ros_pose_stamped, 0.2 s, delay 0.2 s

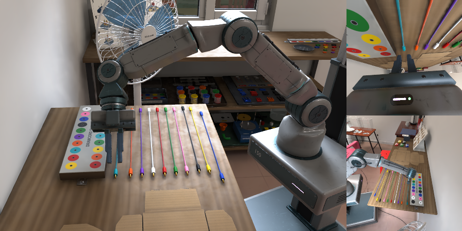R 714 3 44, 23 67 -71, -95 32 0, 15. Camera 869 646 545, -38 -78 -50, -90 43 2
pose: {position: {x: 0.7143, y: 0.0032, z: 0.0435}, orientation: {x: -0.539, y: 0.751, z: 0.221, w: 0.311}}
gripper: {position: 0.0148}

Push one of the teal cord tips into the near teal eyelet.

pose: {position: {x: 0.7150, y: 0.0031, z: 0.0211}, orientation: {x: -0.539, y: 0.751, z: 0.222, w: 0.311}}
